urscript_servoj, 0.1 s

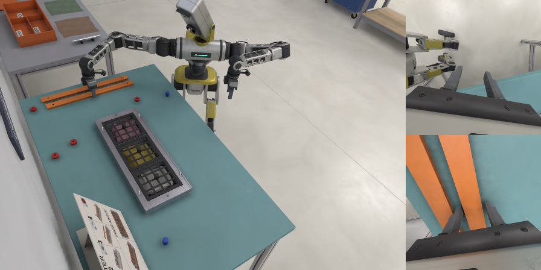R joints 102 111 -101 88 86 -90 -143, 224 -636 14, 0 0 -100, 86 50 0, 52. L joints 128 48 -110 126 -64 84 -18, 329 164 142, 0 0 -100, 100 1 0, 50. Torso joints 352. Base. Camera 1706 -159 1267, -68 10 -73, 5 99 9
servoj([1.7727, 1.9326, -1.7582, 1.5356, 1.4968, -1.5702, -2.4887]) # right
rq_move(135) # right
servoj([2.2389, 0.8408, -1.9170, 2.1930, -1.1216, 1.4647, -0.3139]) # left
rq_move(139) # left
set_torso([0.352])
set_base([0.000, 0.000, 0.0000])

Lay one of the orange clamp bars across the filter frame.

rq_move(146) # right
